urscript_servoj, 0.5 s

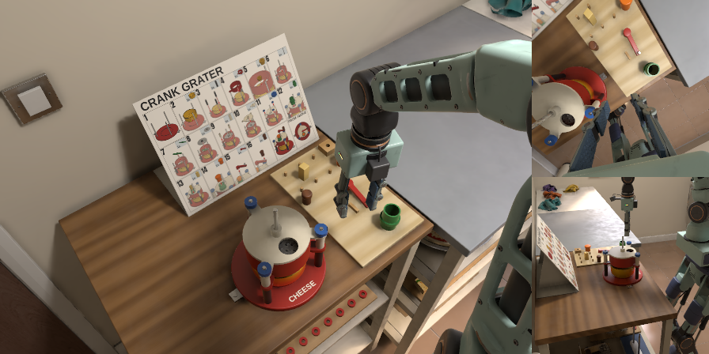R joints 61 10 40 121 -8 51 5, 375 -150 186, 0 1 -100, -35 -94 -1, 49. Torso joints 397. Base. Camera 48 268 889, 54 -35 -77, -59 -81 -5
servoj([1.0593, 0.1829, 0.7014, 2.1181, -0.1429, 0.8914, 0.0852])
rq_move(164)
set_torso([0.397])
set_base([0.000, 0.000, 0.0000])

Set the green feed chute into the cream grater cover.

servoj([1.1710, 0.3681, 0.6175, 1.9925, -0.2787, 0.8647, -0.0688])
